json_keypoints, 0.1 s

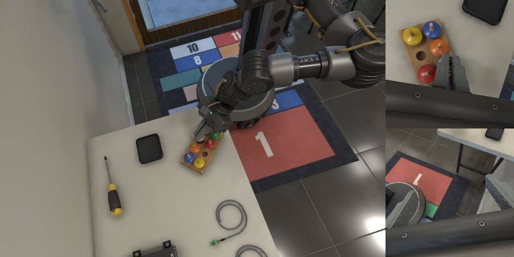R 552 -14 231, -23 77 -60, 88 42 20, 110. L 479 530 72, 61 5 -79, 8 -100 0, 5. Camera 568 826 733, -10 -44 -89, -91 40 -9
{"right": {"points": [579.9, -106.3, 303.5, 494.6, -41.9, 218.6, 609.6, 13.1, 244.4]}, "left": {"points": [406.4, 523.8, 167.6, 480.1, 517.1, 72.3, 478.1, 542.1, 72.3]}}

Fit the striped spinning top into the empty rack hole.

{"right": {"points": [579.8, -106.4, 303.5, 494.7, -41.9, 218.6, 609.6, 13.0, 244.5]}, "left": {"points": [406.9, 532.0, 191.8, 480.4, 525.9, 96.4, 478.5, 550.3, 96.5]}}
